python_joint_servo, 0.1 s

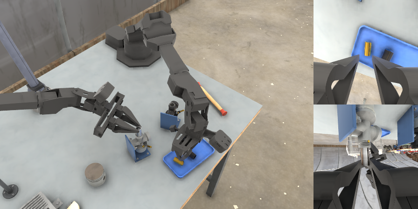R joints 69 43 69 -86 44 103, 430 93 130, 88 35 -31, -37 93 -1, 15. L joints 29 51 43 11 77 35, 570 149 51, 5 -23 -97, -14 96 -24, 25. Camera 777 -199 748, -44 49 -75, 75 66 -1
right.servo_j([1.203, 0.756, 1.199, -1.508, 0.776, 1.791])
right.gripper.move(0.015)
left.servo_j([0.500, 0.895, 0.744, 0.187, 1.352, 0.617])
left.gripper.move(0.025)

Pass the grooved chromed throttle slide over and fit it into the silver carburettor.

right.servo_j([1.203, 0.758, 1.199, -1.503, 0.776, 1.791])
right.gripper.move(0.005)
